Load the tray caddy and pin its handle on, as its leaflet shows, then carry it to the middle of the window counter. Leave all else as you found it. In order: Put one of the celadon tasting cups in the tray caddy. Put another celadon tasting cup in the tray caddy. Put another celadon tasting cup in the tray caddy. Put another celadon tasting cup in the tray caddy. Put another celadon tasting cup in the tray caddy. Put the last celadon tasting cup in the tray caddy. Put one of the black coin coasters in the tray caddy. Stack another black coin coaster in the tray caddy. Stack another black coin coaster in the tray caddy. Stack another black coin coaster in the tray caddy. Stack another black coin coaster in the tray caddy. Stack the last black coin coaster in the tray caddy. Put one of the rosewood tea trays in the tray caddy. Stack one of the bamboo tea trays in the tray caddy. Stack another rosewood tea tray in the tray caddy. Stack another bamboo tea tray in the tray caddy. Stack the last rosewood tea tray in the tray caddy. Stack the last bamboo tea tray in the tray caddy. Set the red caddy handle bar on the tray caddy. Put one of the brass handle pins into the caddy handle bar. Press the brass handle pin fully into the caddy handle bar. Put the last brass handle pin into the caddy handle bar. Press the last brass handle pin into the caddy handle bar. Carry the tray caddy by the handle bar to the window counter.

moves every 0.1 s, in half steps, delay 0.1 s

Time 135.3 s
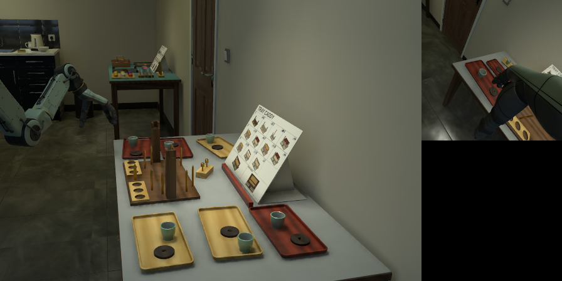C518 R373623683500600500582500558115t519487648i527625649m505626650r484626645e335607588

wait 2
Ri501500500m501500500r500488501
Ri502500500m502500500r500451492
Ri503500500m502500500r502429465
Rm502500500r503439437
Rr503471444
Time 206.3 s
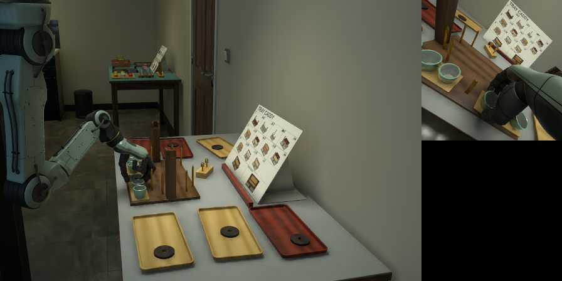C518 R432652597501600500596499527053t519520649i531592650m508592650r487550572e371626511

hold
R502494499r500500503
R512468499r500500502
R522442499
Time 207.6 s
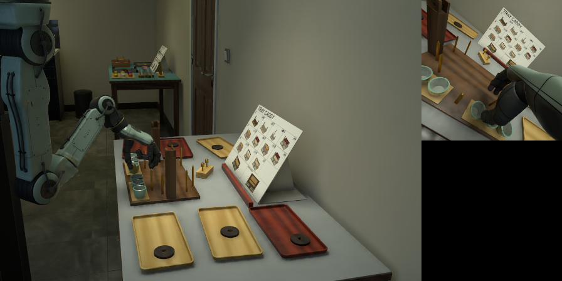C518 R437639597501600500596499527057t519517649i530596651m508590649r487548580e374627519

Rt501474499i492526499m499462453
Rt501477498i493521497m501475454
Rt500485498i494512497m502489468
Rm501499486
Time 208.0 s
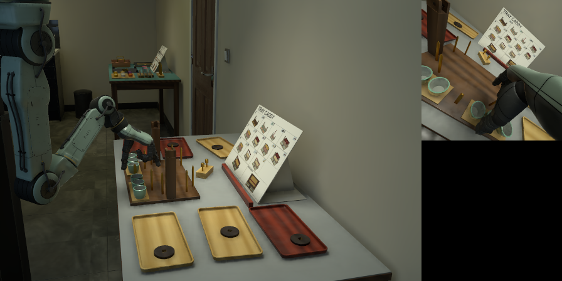C518 R437639597501600500596499527080t520489648i521624649m508554598r487548580e374627519

Rm500498492
Rm500500495
R520492500501500502500t500503501i500492502
R554482499501502502500t500507501i500488502
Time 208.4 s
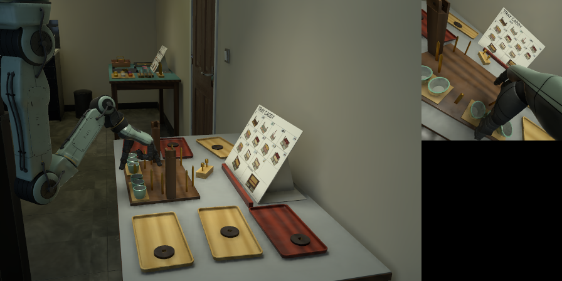C518 R439638597500600501596499527081t519488648i519624649m508553590r487548580e375627520

R584474499503502500500t500510501i500486501
R606466498503502500500t500511500i500489500
R616462497503502500500t500511500i500490500
R618462496503502500500t500511500i500490497
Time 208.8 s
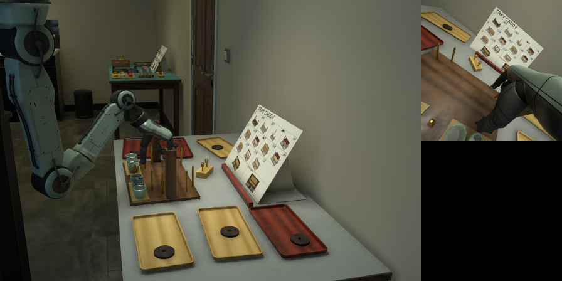C518 R461631596499600503597500526060t519501649i520607650m508553590r487548580e386626533

R616466485502502499500t500510500i500489491
R615474470503504498500t500510495i500492491
R604488449504504499500t501510488i500496492
R590504424504502499500t502507494i500499500
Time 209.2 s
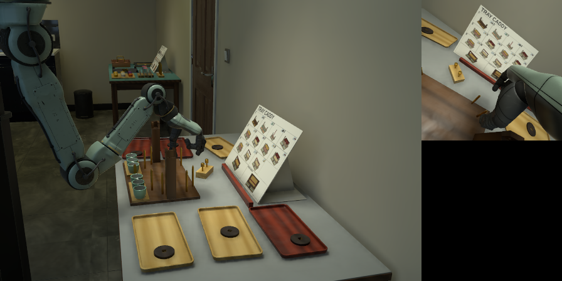C518 R486625590498600505597501524040t520515644i520595641m508553590r487548580e402622540

R573518407503502498500t500503503i501494496m500500498r500500498
R554530396503502498500t500498501i501499497m500499500r500501500
R544538392503504500500t499501494i500501499r500500501
R540538390502504499500t500505495i500500502m500500499r500500499
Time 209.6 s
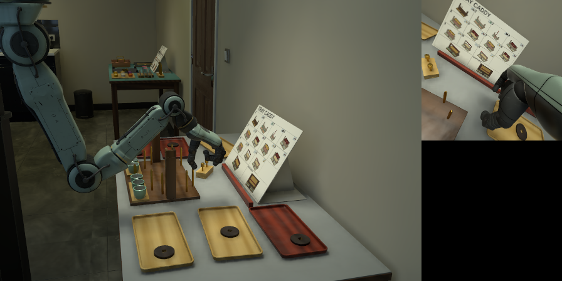C518 R500631567497600508597501523036t521517642i521593638m508552589r487549579e405623532

R540538390502502499500t499499498i500501499m500501500r500500501
R540540390503502500500t500500498i500501500
R540540390t500502499i500498499m500500499r500500499
R540538390502504499500t500500498i500501499m500500501r500499500
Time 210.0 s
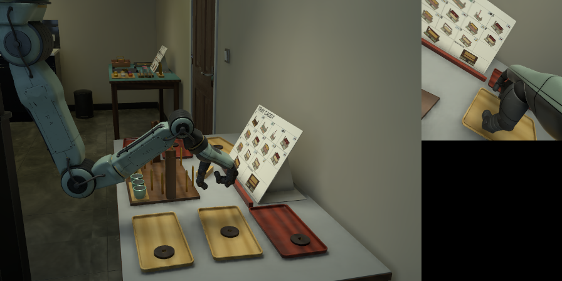C518 R509640543497599510598501522035t520519638i520594639m508553589r487549580e406623524

R538536394502504499500t500501500i500498499r500500499
R536534402502502499500t500504499i500496498m500500498r500500498
R529534425500502500500t500499497i500501499m500500501r500500501
R516534458m500500501r500500501
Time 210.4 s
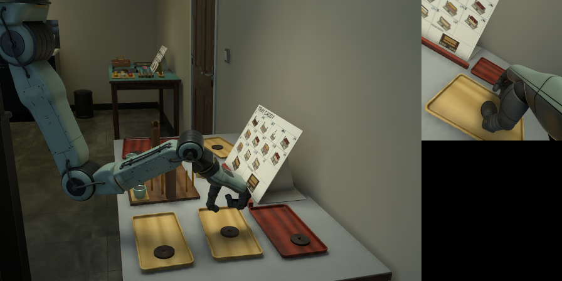C518 R517648522497599512598501520030t520522637i521590637m508553588r487548578e410621518

R505526484
R499512496t500498500
hold
hold
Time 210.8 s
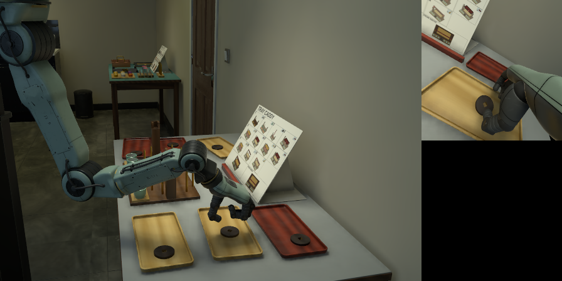C518 R517652519497599512598501520035t520518635i520594636m508553590r487548580e410621517

hold
R501530502502498499500
R501556502502496499500
R500552500
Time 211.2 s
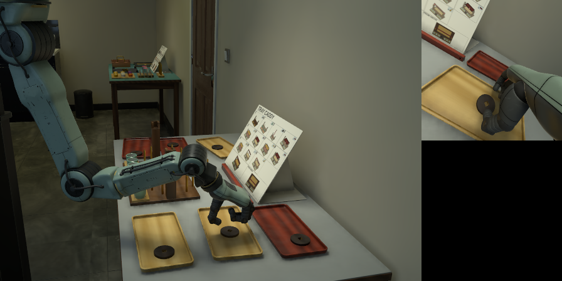C518 R517658519497599512598500521036t520518635i520594636m508553590r487548580e408622517

R500532500
hold
R498504501
Rt501503496i501498497
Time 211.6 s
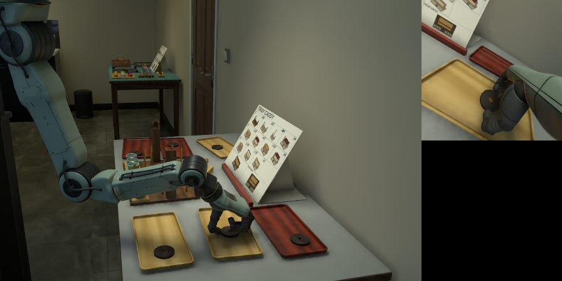C518 R517662519497599512598500521036t520518635i520594636m508553590r487548580e408622517

R500502500t502506494i502495494
hold
Rt500500501i500500501
Rt499501502i499498502m500500498r500500499
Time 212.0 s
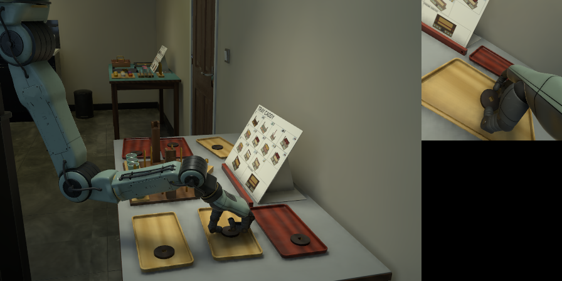C518 R517662519497599512598500521030t522523630i522591632m508553590r487548580e407622517

Rt499502502i500496502m500499496r500500496
Ri500497500
Rt501503499i501497499m500500496r500500496
Rm500500496r500500497
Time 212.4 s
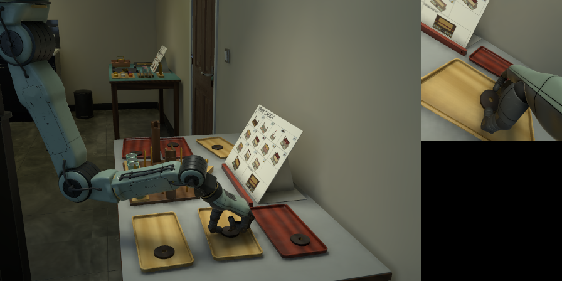C518 R518662519498599512598500521030t521522633i521590633m508552586r487548576e407622517

Rm500500496r500501497
Rt500503499i500497499m500500497
Rm500501497r500501498
hold
R498500501
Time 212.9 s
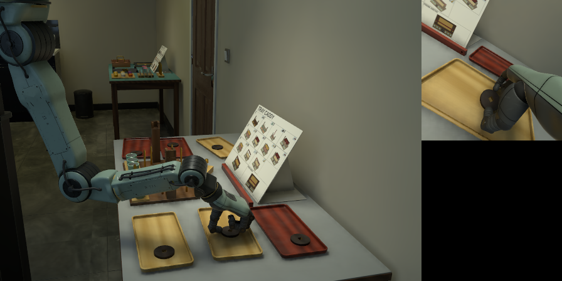C518 R517662519498599512598500521030t521522632i521590633m508553580r487550572e407622517

R498488501
R498476507500498500500
R494470525500496500500
R483470548500492500500t500504499i501496499m500500499r500501498
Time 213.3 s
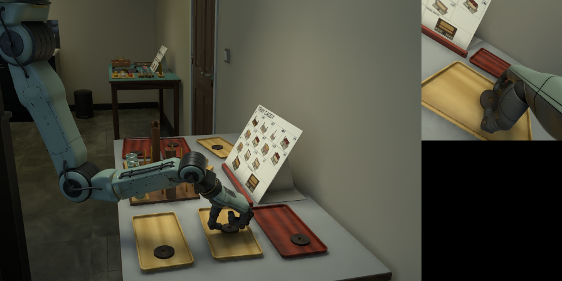C518 R516658522497599512597500523030t521522632i521590633m508553580r487550572e407622518

R471468577500488500500t500505499i501495499m500500497
R462466602500484500500r500501497
R459464611500482500500m500501497r500501498
R457464613501482502500r500501498
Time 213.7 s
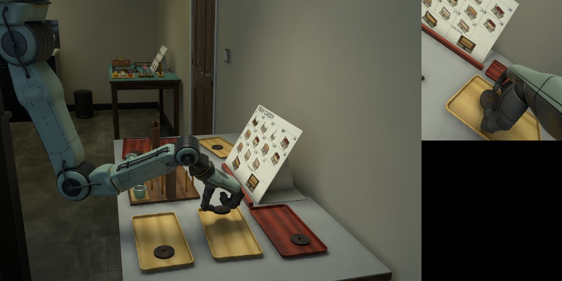C518 R509650543497599511594499534030t521522632i522590633m508553577r487551569e403623523

R458462614501482502500
R458462614501482502500
R456464614501482502500
R456464614501482502500
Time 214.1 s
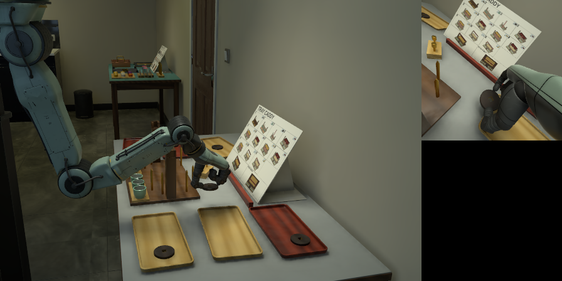C518 R499642568495599510589500546031t521522632i522590633m508554576r487552568e402624529

R458462614503482500500
R458462614503482500500
R452464612501482502500
R444468608501482502500
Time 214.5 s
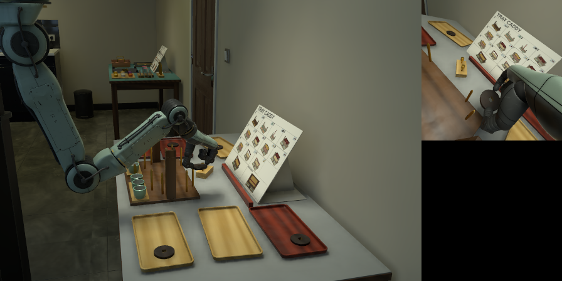C518 R488634593493599509582500558031t521522632i522590633m508554576r487552568e404622536

R426478594503480500500
R405490577503478500500
R390504550501480502500
R382514527501480502500
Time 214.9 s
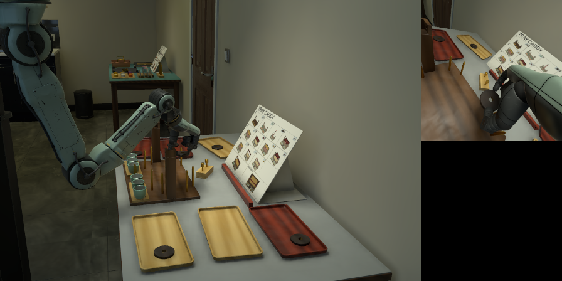C518 R468631610492599508572500569031t521522632i522590633m508554576r487552568e397624539

R377524510501480502500
R377528503501482502500
R380528501501482502500
R389528499501484502500
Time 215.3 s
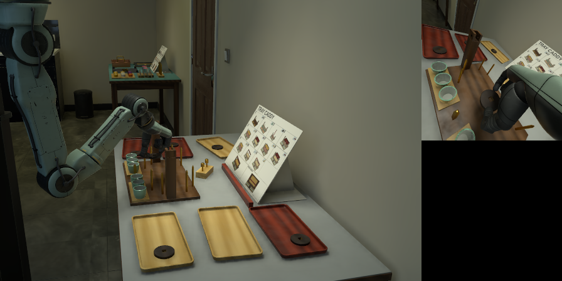C518 R441637612492599507561500579031t521522632i522590633m508554576r487552568e381627528

R419528499502488503500
R453526498501492504500
R480518500500496503500
hold
